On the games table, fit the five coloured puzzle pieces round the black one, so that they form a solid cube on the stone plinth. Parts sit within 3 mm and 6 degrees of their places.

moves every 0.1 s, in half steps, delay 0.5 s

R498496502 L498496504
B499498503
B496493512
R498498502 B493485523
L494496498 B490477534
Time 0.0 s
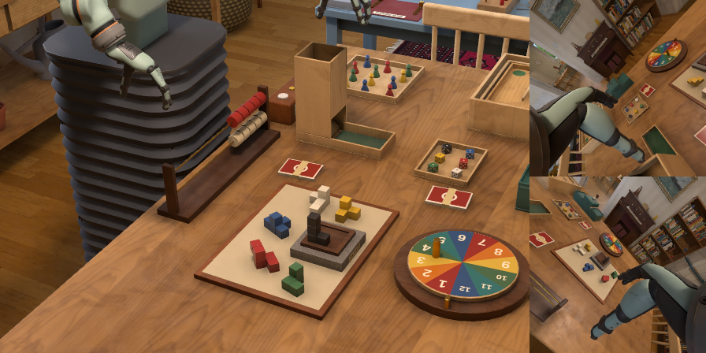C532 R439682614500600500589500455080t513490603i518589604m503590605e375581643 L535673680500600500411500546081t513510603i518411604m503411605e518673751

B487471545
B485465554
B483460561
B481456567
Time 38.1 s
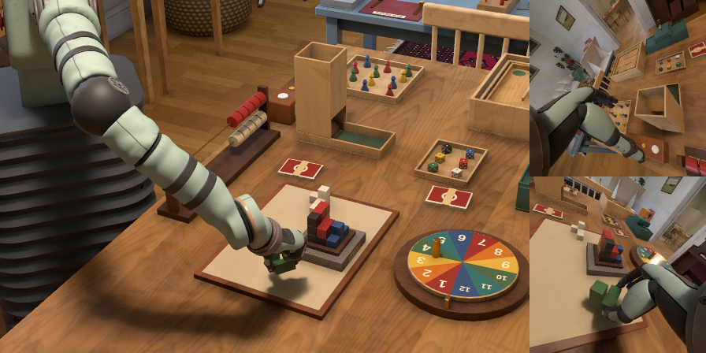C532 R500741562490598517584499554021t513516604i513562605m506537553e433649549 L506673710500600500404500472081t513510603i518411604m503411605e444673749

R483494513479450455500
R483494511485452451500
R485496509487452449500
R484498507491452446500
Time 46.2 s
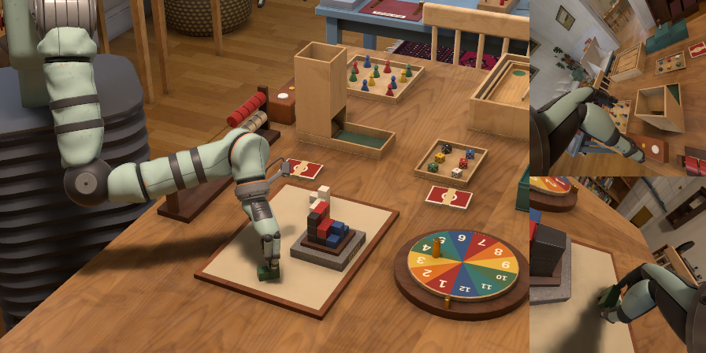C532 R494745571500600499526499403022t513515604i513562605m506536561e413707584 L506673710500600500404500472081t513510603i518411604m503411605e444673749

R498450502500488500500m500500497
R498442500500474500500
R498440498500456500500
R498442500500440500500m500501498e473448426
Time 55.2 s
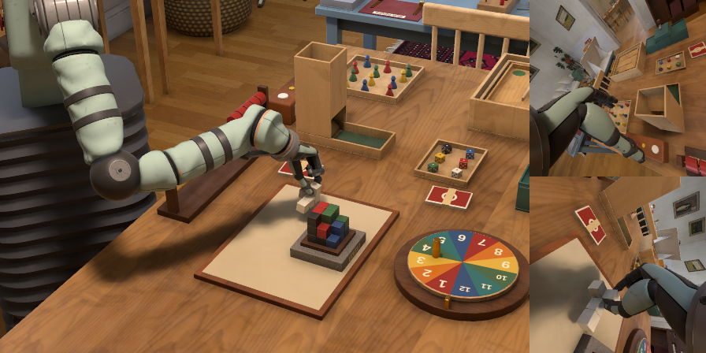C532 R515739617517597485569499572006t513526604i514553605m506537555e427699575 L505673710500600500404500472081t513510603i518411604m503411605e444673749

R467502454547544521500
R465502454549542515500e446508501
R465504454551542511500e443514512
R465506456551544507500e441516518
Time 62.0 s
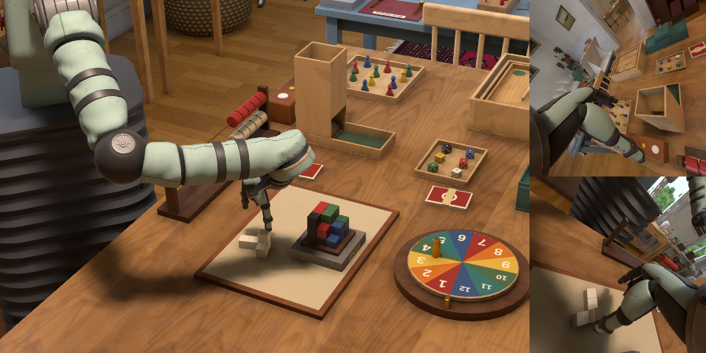C532 R488736595488599491435500576051t513496604i512583606m506537562e443679564 L506673710500600500404500472081t513510603i518411604m503411605e444673749

R496508502469464510500e547482545
R494512498480478505500e526496532
R494514496492490502500e509504517
hold
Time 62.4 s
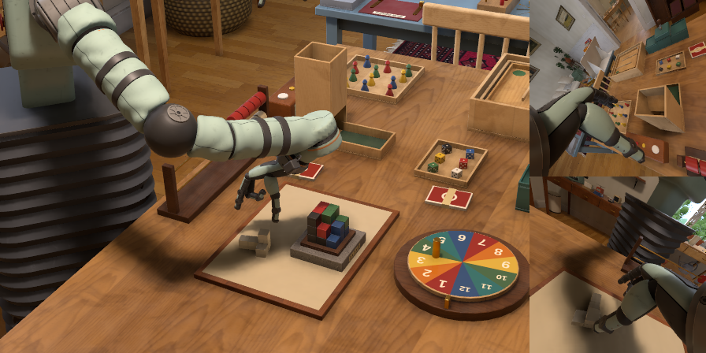C532 R488737597480590462412500547051t513496604i512583606m506537562e461672575 L506673710500600500404500472081t513510603i518411604m503411605e444673749

hold
hold
hold
hold
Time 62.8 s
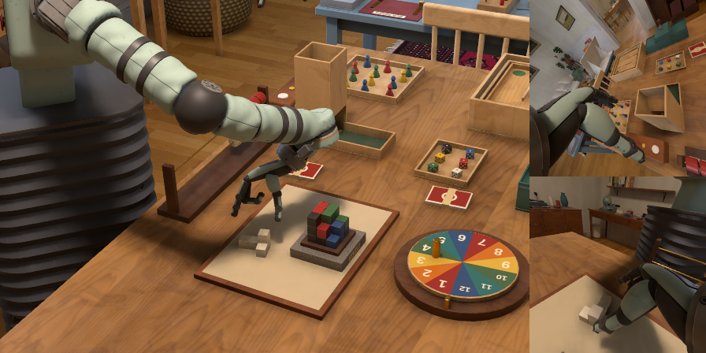C532 R488739597485579441403500526051t513496604i512583606m506537562e467670582 L506673710500600500404500472081t513510603i518411604m503411605e444673749

R496510498
R496522494500502500500
R498526492
R496528492t500504500i500499500
R495528490t500506500i500496500
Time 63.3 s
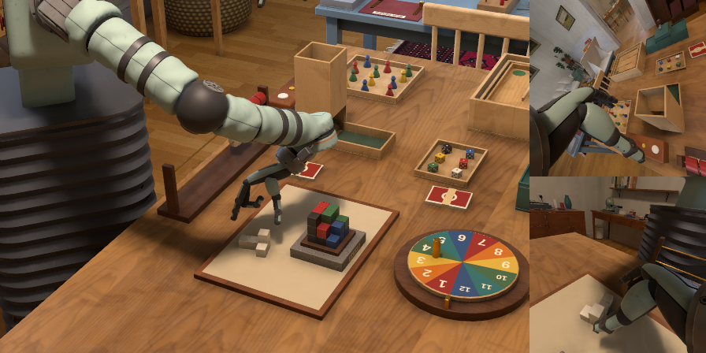C532 R488740597485579441403500525051t513496604i512583606m506537562e467670582 L506673710500600500404500472081t513510603i518411604m503411605e444673749

R496522492t500506500
R496514496t500506500i500497499
R498508498t500506500i500497499
Rt500506500i500496500
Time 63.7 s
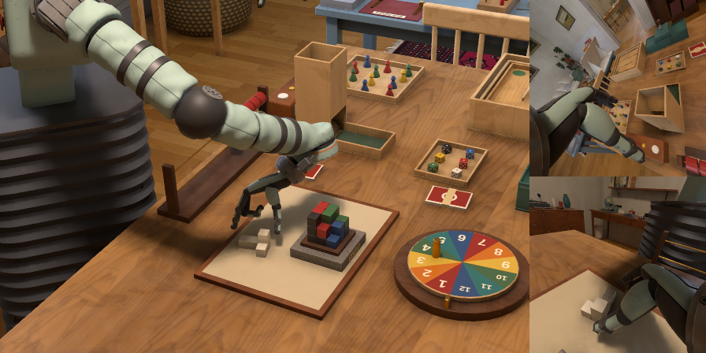C532 R487747594484579441403500526049t513498604i512582606m506537562e466675584 L506673710500600500404500472081t513510603i518411604m503411605e444673749

R498498500i500494500
Rt500501500i500498500
Rt500505500i500493500m500500499
Rt501512500i501487500m500500497
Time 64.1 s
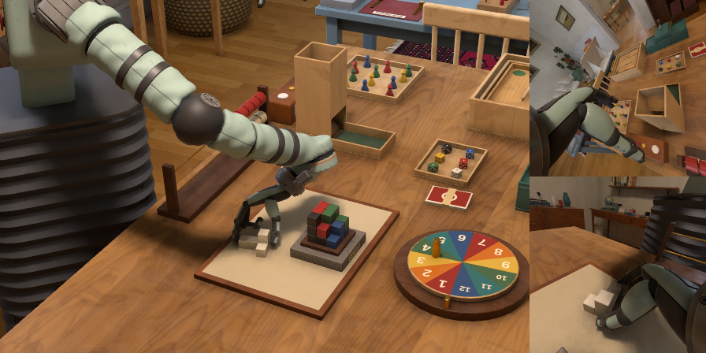C532 R487751593484579441403500526039t513505604i513577605m506537562e465678585 L506673710500600500404500472081t513510603i518411604m503411605e444673749

Rt501518499i501482500
Rm500500497
Rt500518498i501483499m500500497
R496494500
R496478500m500500497
R498458500502502500500
R498442502508512498500
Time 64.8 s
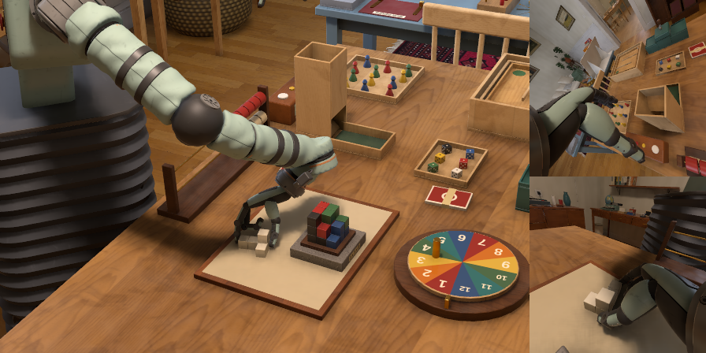C532 R487751593485579441403500526035t513507605i513573606m506537559e465679585 L506673710500600500404500472081t513510603i518411604m503411605e444673749

R498436500518522495500m500500498
R498434496529536488500
R498432494537548482500
R502432492539552478500m500501498
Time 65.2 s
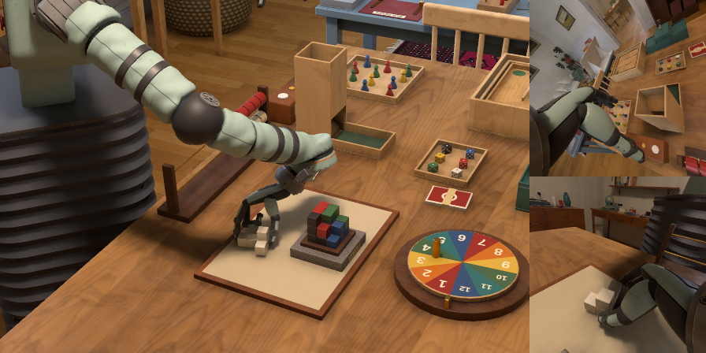C532 R487747593484580442403500526035t512507604i512574605m506537556e465675583 L506673710500600500404500472081t513510603i518411604m503411605e444673749

R505434492538554474500
R517442489534554470500e434464442
R531450486532554466500
R543462485528554462500
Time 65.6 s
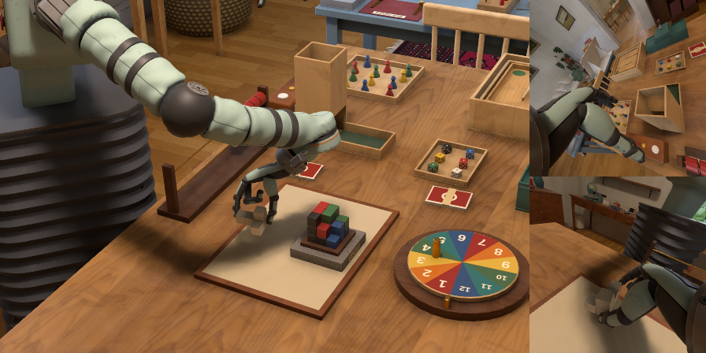C532 R487733593480591464413501550035t512507604i512574605m506537554e459664569 L506673710500600500404500472081t513510603i518411604m503411605e444673749

R549474485523554458500
R551484483519554457500
R553490483515554455500
R553496485509554451500
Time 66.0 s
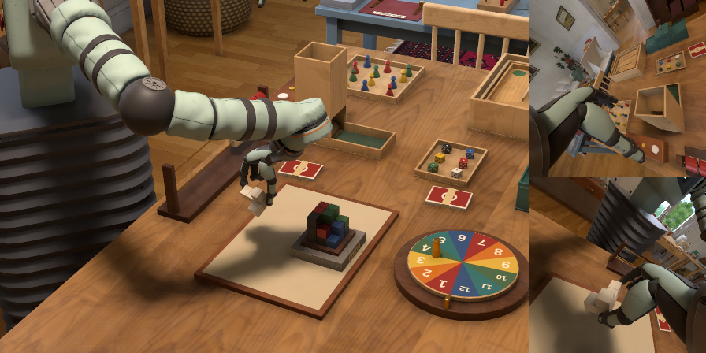C532 R492721592494600495441501580036t512507604i512574605m506538553e445655555 L505673710500600500404500472081t513510603i518411604m503411605e444673749

R553500487503554452500
R553502487499556452500
R551504487495554452500
R541502489494542462500
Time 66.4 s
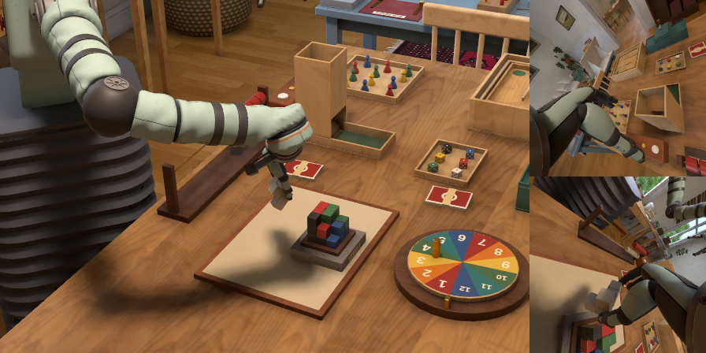C532 R504717589527596506478500598036t512507604i512574605m506538553e433653550 L506673710500600500404500472081t513510603i518411604m503411605e444673749

R530500496492530472500e518476501
R524502501493524476500e508514505
R522502503495520478500e479582513
R518518499495522480500e460632531
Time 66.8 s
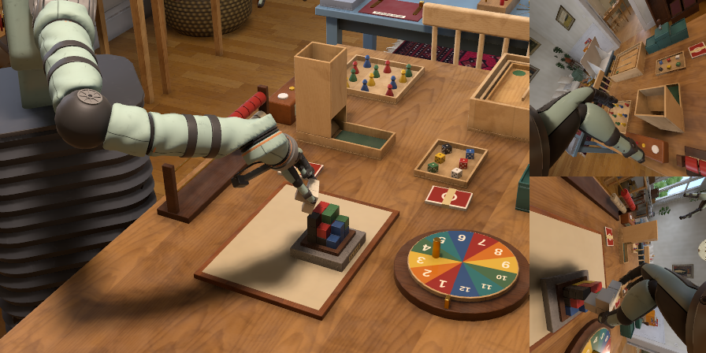C532 R518718585558581487520501598036t512507604i512574605m506538553e425655548 L505673710500600500404500472081t513510603i518411604m503411605e444673749

R510540495491524481500e457646553
R504550498493518486500t502517499e471612552
R498548502
R498530502498502498500
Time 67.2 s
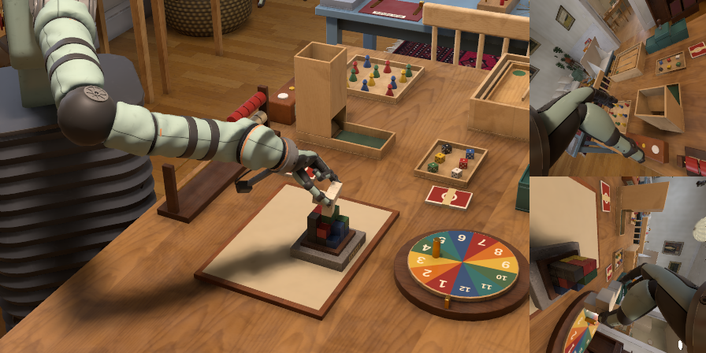C532 R525718584567568472538501592036t512507604i512574605m506538553e425660549 L506673710500600500404500472081t513510603i518411604m503411605e444673749

hold
R496500500
hold
hold
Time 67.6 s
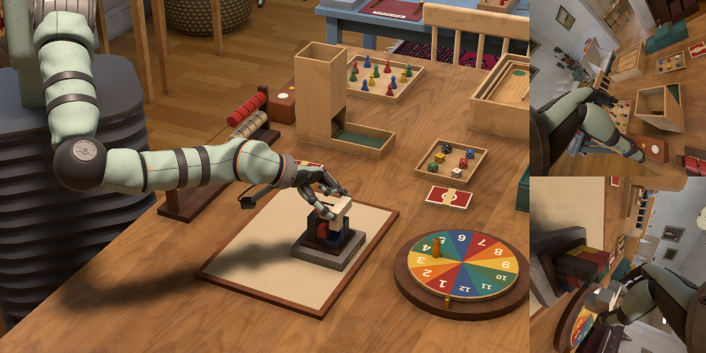C532 R527729583569561461549500587036t513507605i512573605m506538553e419683558 L505673710500600500404500472081t513510603i518411604m503411605e444673749

hold
R498498504
R496500506500498502500
R496500506
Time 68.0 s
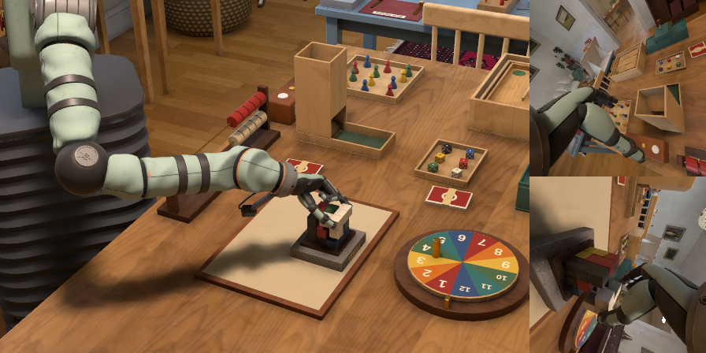C532 R527730583569560460550500587036t514507605i512573605m506538553e418684558 L505673710500600500404500472081t513510603i518411604m503411605e444673749

R496502506t500518498
R495502508
R495502508
R497502508
R497502508
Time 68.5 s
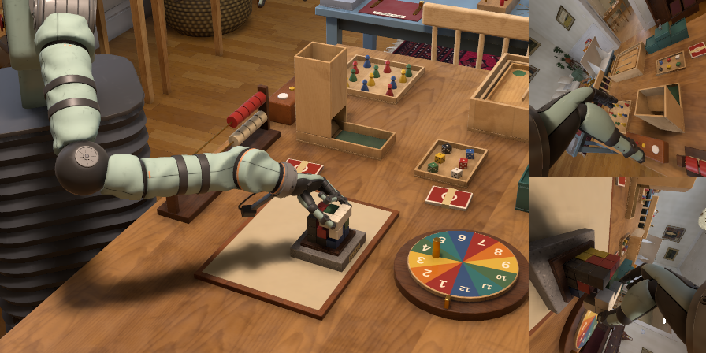C532 R527731583569561461549501587036t514507605i512573605m506538553e419684558 L506673710500600500404500472081t513510603i518411604m503411605e444673749

R496502506
R496502504
R496502502
hold
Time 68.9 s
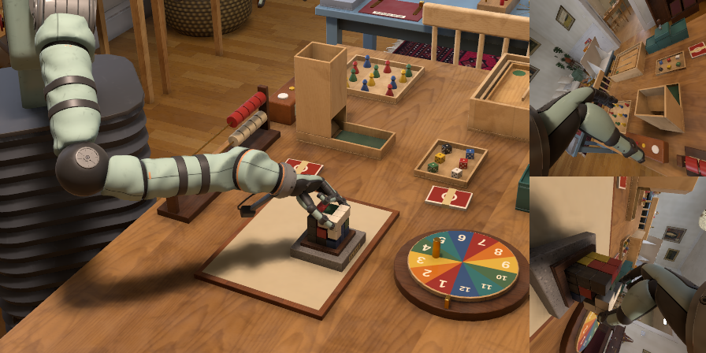C532 R526732585569561461549501587036t513507605i512573605m506538553e418686560 L505673710500600500404500472081t513510603i518411604m503411605e444673749

R498496502
hold
hold
Rt500512499i501489500
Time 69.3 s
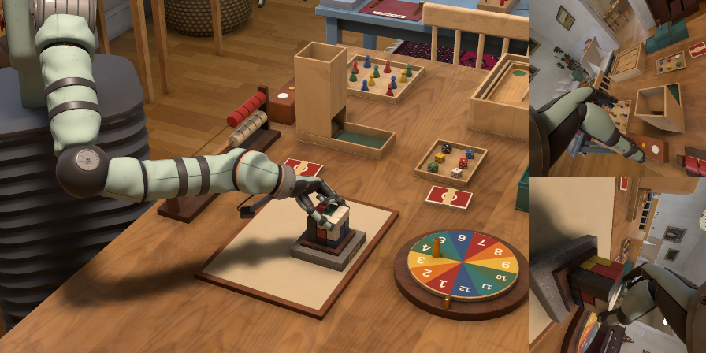C532 R526733586569561461549501587036t513507605i512573605m506538553e418687560 L506673710500600500404500472081t513510603i518411604m503411605e444673749

R498498500t500503500i500497500
Rt500499500i500501500
Rt500499500i500501500
R498496502t500498500i500502500
R498492502t500498500i500502500
R492482504t500493500i500505500m500499502
R486470507t500496500i500502500m500499504
R474456504t500492500i500507500m500499506
R462442498t501491499i501508499m500499506
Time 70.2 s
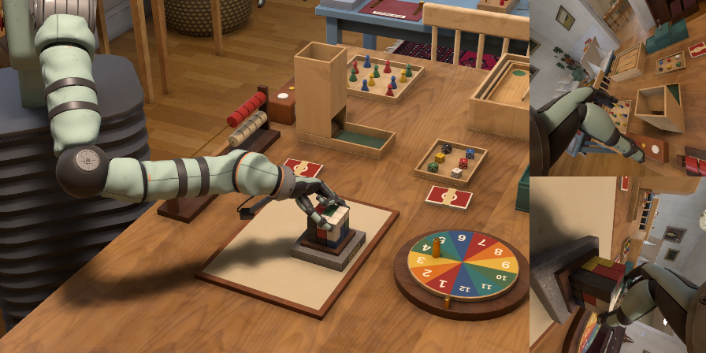C532 R526734586569561461549501587039t513505605i512576605m506538553e418687560 L505673710500600500404500472081t513510603i518411604m503411605e444673749

R447432489t500492499m500500505
R439426478t500496499
R440432476m499501502
R446440477e450448477
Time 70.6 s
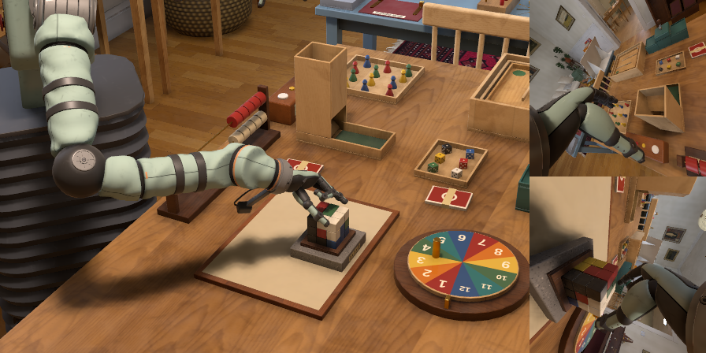C532 R522726586569561461549501587050t512497605i512583605m506536557e415685558 L506673710500600500404500472081t513510603i518411604m503411605e444673749

R459452483
R471466488m500500501
R486482495
hold
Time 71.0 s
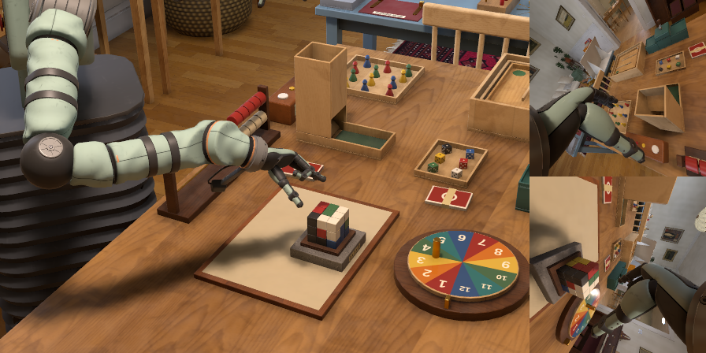C532 R511713582569561461549501587057t513491604i513585605m506536561e404673551 L505673710500600500404500472081t513510603i518411604m503411605e444673749

hold
hold
R496496500
hold
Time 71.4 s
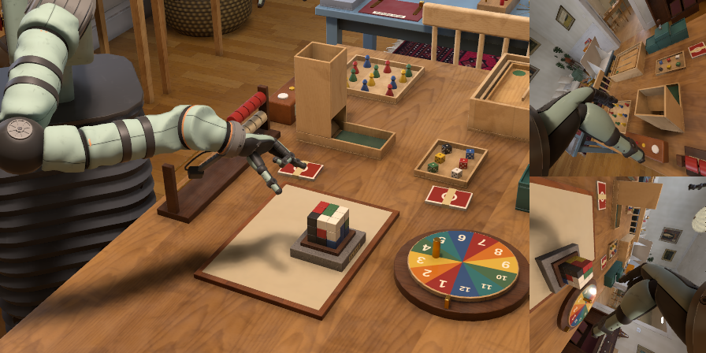C532 R504706580569561461549501587057t513491604i513585605m505537562e397666549 L505673710500600500404500472081t513510603i518411604m503411605e444673749

hold
hold
hold
hold
hold
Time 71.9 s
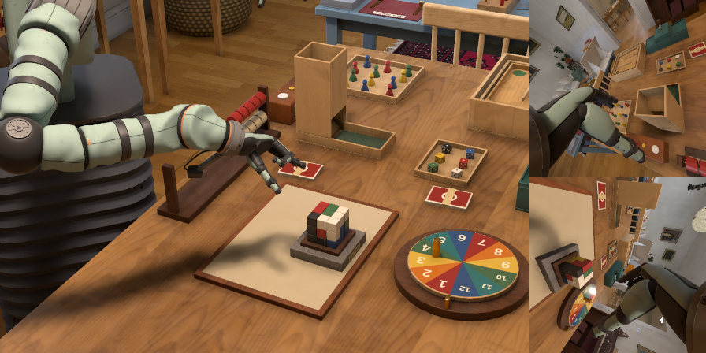C532 R504706579569561461549501587057t513491604i513585605m505537562e397666549 L505673710500600500404500472081t513510603i518411604m503411605e444673749

hold
hold
hold
hold
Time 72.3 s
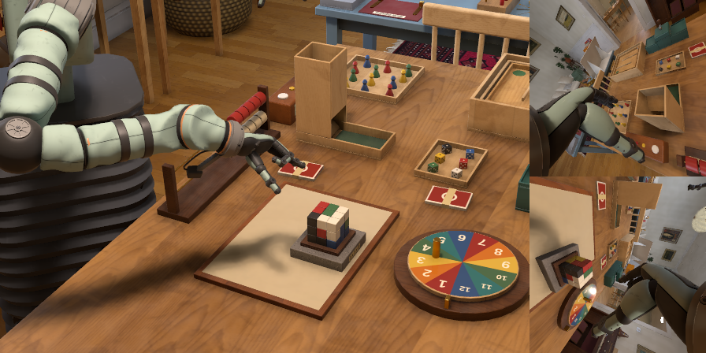C532 R504706579569561461549501587057t513491604i513585605m505537562e397666549 L506673710500600500404500472081t513510603i518411604m503411605e444673749

hold
hold
hold
hold
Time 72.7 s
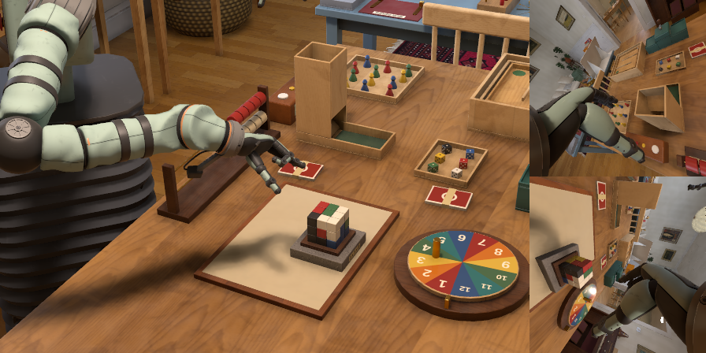C532 R504706579569561461549501587057t513491604i513585605m505537562e397666549 L505673710500600500404500472081t513510603i518411604m503411605e444673749

done
